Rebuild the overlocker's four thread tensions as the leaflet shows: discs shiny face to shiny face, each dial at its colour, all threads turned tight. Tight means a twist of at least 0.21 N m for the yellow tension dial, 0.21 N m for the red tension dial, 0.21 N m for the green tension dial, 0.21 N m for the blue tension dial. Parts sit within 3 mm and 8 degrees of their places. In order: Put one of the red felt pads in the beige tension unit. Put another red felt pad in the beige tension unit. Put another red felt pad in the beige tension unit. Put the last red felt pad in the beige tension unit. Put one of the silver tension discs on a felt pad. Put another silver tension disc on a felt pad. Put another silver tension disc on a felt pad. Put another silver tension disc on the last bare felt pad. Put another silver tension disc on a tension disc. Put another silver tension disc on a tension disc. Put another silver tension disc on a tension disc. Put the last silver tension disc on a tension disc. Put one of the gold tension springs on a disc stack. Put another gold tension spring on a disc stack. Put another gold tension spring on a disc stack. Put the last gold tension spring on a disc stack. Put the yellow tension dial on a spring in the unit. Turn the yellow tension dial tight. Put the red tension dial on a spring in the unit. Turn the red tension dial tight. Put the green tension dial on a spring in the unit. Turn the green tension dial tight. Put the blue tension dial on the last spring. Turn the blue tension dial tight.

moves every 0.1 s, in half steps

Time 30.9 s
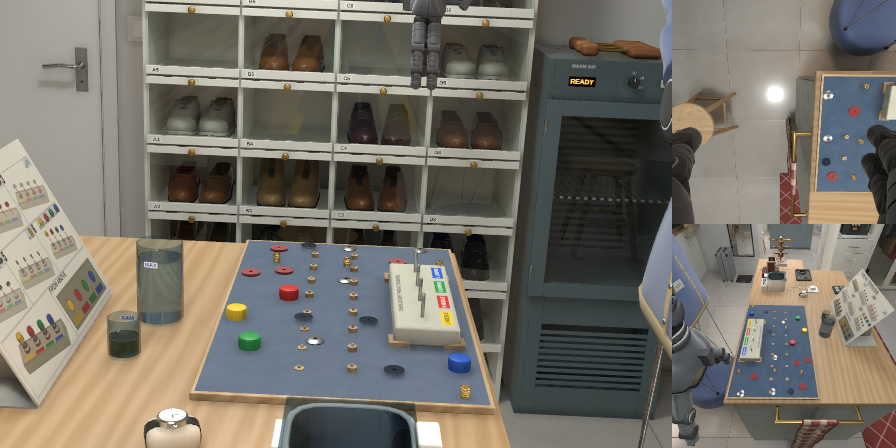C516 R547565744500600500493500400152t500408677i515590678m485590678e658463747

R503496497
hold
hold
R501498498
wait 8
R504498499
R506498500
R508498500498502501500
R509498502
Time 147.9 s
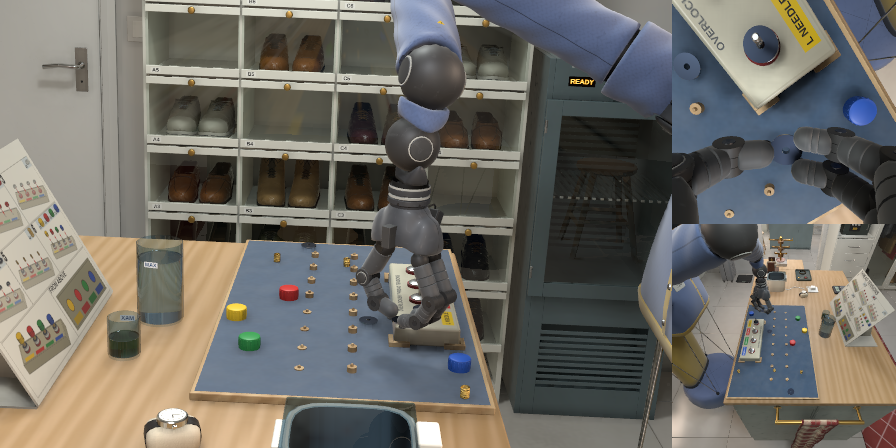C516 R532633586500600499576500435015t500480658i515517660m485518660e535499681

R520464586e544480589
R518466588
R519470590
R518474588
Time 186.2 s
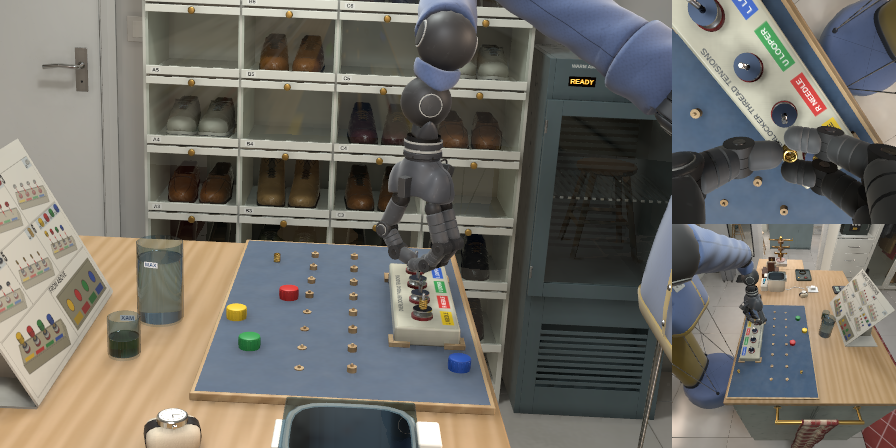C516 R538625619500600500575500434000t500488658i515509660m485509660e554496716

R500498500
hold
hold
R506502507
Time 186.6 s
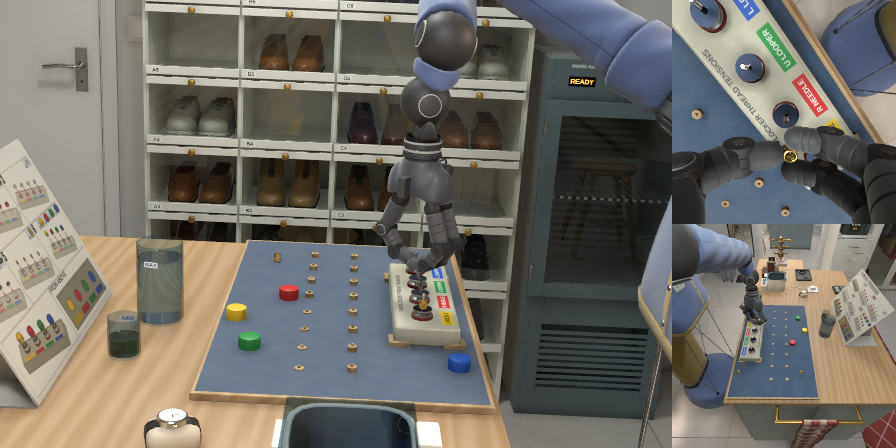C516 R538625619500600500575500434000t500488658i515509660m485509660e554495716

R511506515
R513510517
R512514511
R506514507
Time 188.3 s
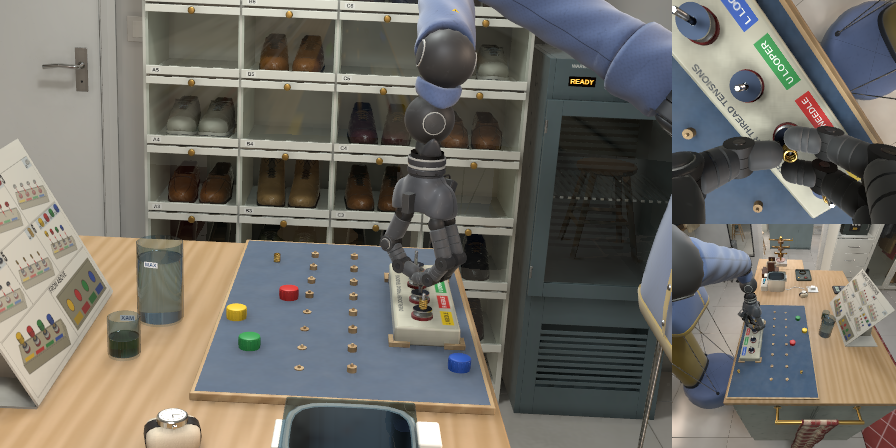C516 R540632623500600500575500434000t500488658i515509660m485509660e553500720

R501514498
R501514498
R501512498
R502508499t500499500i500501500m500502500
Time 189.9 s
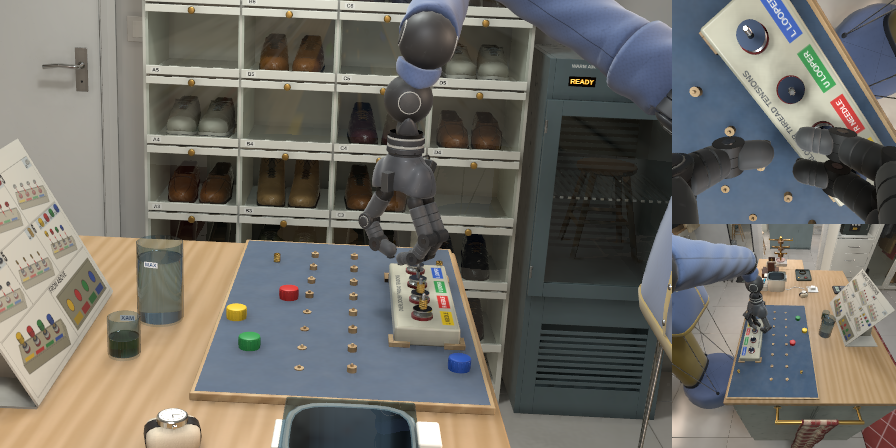C516 R530626633500600500575500434017t500480658i515519660m485519660e560499727

R424492575e533516548
R424498575e527518542
R426502573e521520535
R426506573e515520529
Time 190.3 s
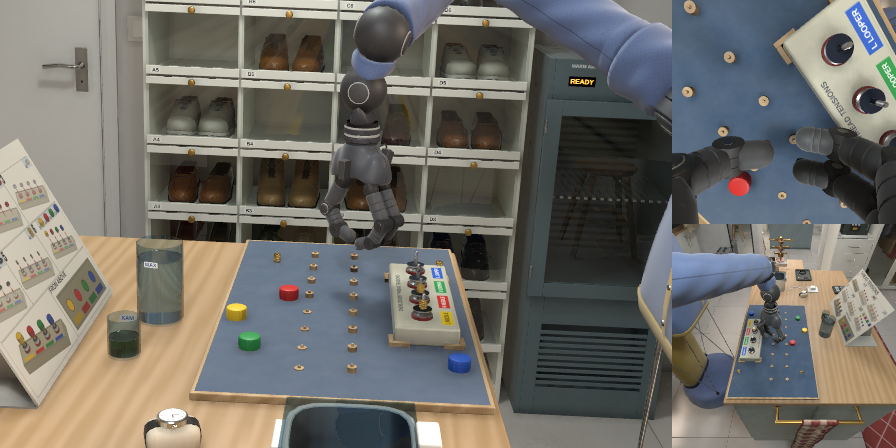C516 R514626650501600500576499434017t500480658i515519660m485519660e566502736

R426508574e511520524
R424512575501500502500e508520519
R424516573e502520514
R426518573
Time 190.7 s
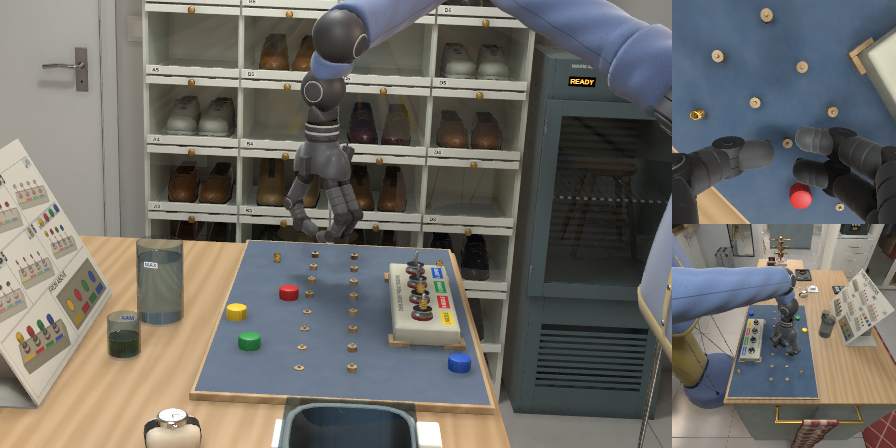C516 R497629667501600499576499434017t500480658i515519660m485519660e568506740

R428522572
R430528571
R436532563e485524498
R447536552
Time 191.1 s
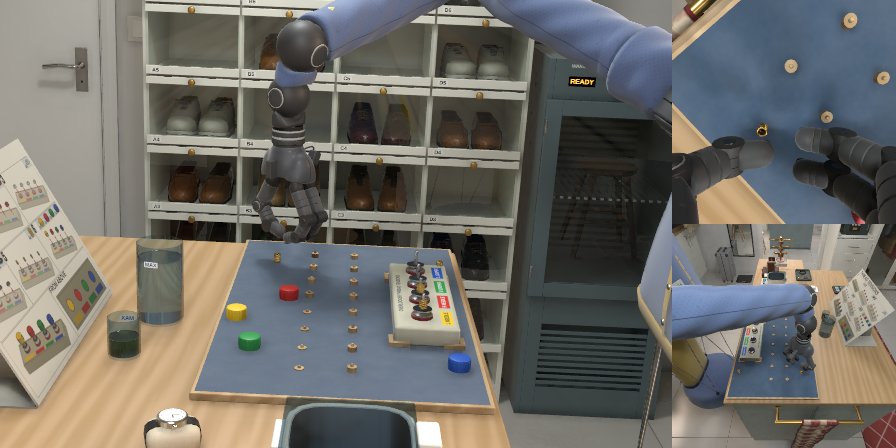C516 R482636683501600499575499434017t500480658i515519660m485519660e566511741

R467532531
R485524513
R497512503
hold
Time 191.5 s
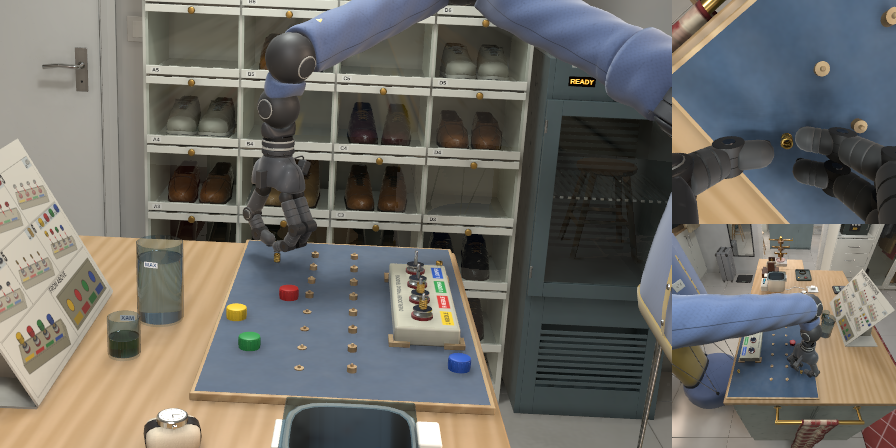C516 R479641686500600500575500434017t500480658i515519660m485519660e564514740

hold
R501506498
R499518498e491528505
R499524498e490540509
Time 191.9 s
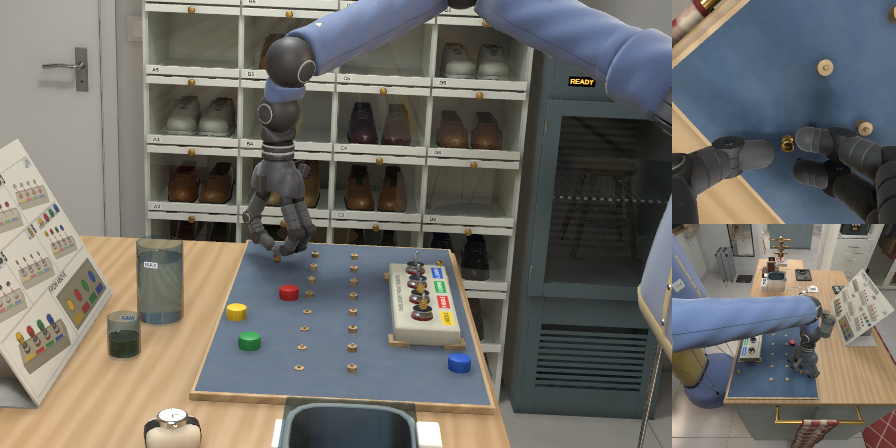C516 R478644686500600500575500434017t500480658i515519660m485519660e564516741

R502522499e492538509
R502516499e495526506
R501508498
hold
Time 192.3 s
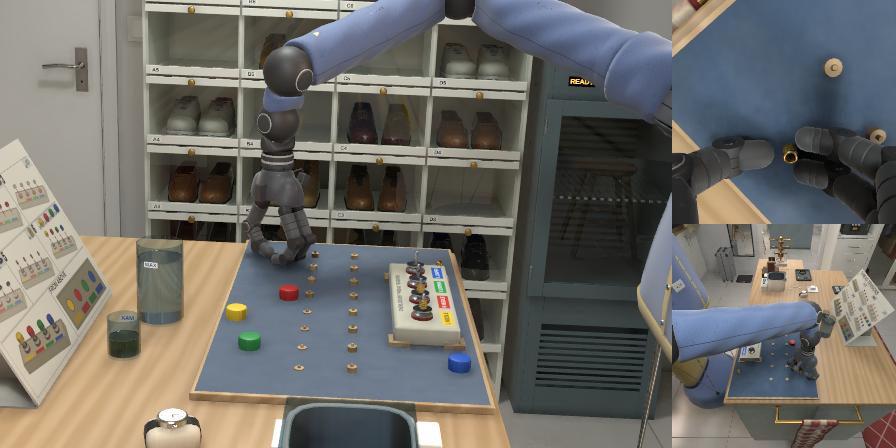C516 R478647686500600500575500434017t500480658i515519660m485519660e563521742

hold
Rt500505500i500496500m500496500
R501498498t500506500i500495500m500495500
Ri500495500
Rt500504500i500495500m500495500
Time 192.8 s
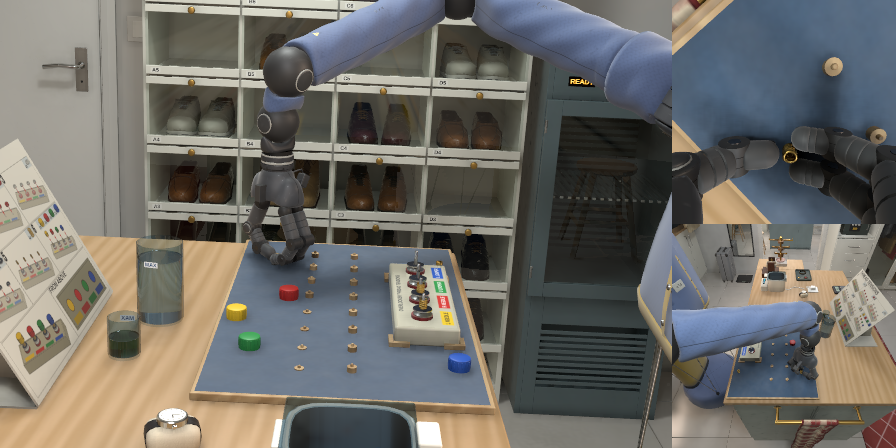C516 R478647686500600500575500434007t500485658i515515660m485515660e563521742

Rt500503500i500495500m500495500
Rt500503500i500495500m500495500
Rt500503500i500495500m500495500
Rt500499500i500499500m500500499
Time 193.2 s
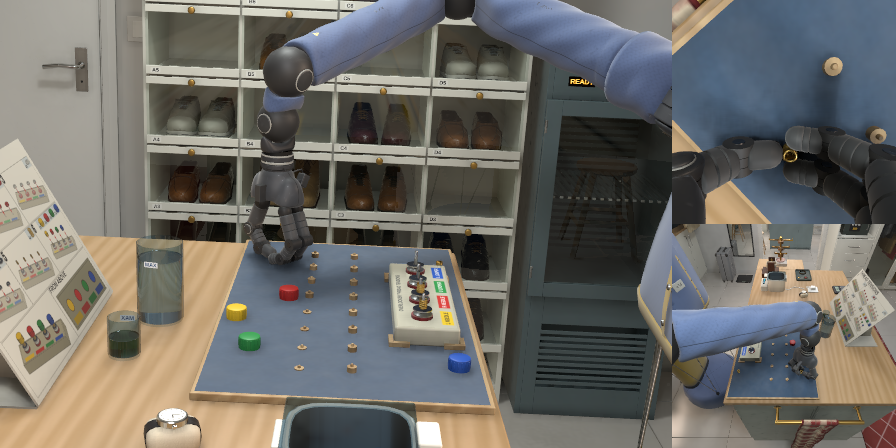C516 R478647686500600500575500434000t500488659i515510660m485510660e563521742

Rt500500499i500499499m500500499
hold
Rt500502499i500498499m500498500
hold
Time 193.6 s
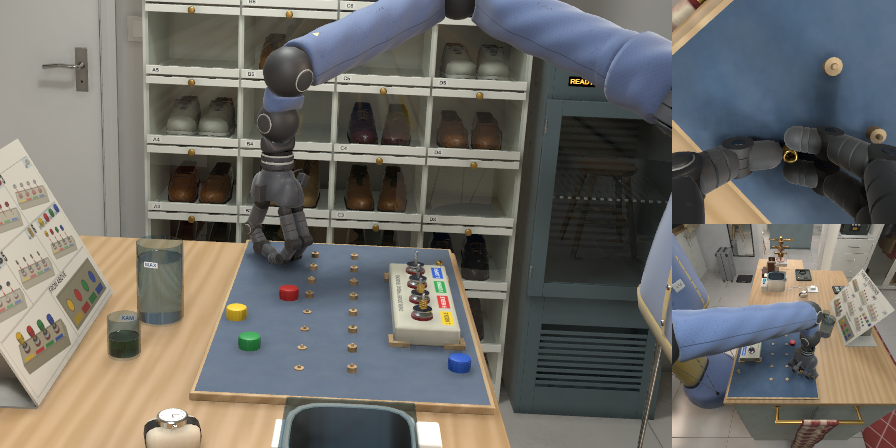C516 R478647686500600500575500434000t500487658i515509660m485510659e563521742

hold
R503486497
R505474496
R510462491
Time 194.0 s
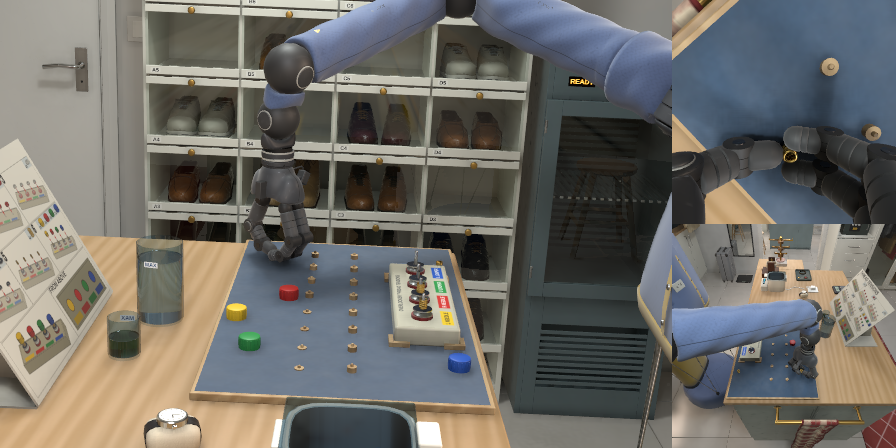C516 R478645686500600500575500434000t500488658i515509660m485509660e563520742

R520454483
R541446469
R557444454
R571452443e518472503
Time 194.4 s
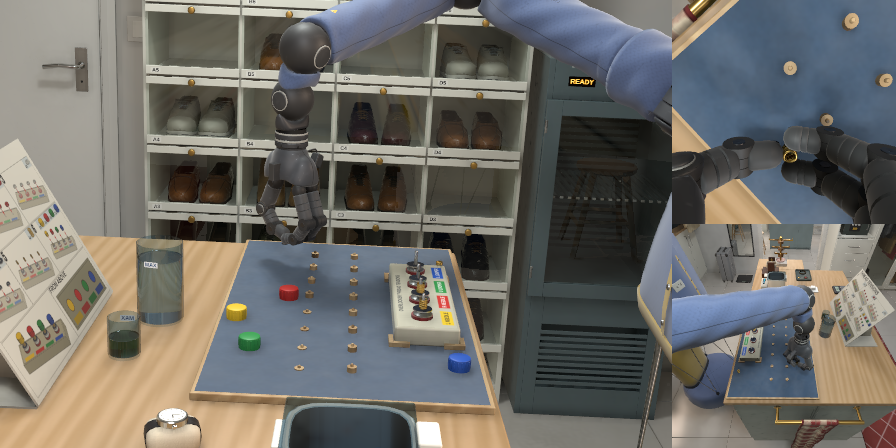C516 R486635680499600500575500434000t500488658i515509660m485509660e568515744

R575462438
R578468435
R578472435
R578478435e503486495
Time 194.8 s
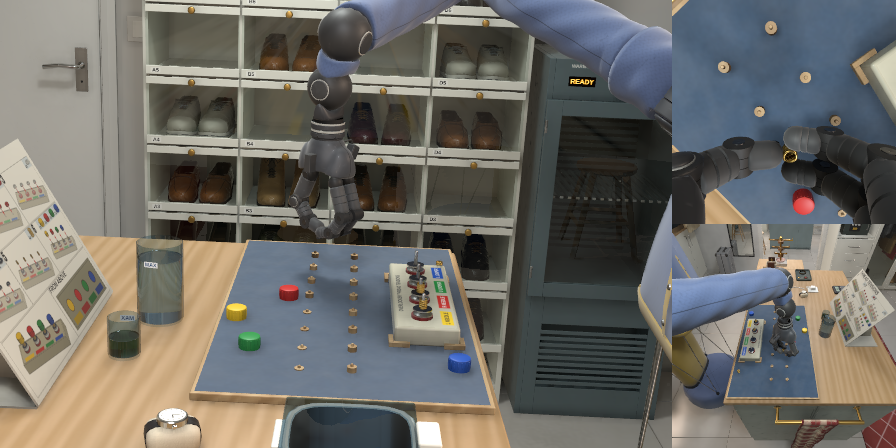C516 R502628666499600500575501434000t500488658i515509660m485509660e571510745

R580482432
R582484431
R582486433
R582488433e490484482
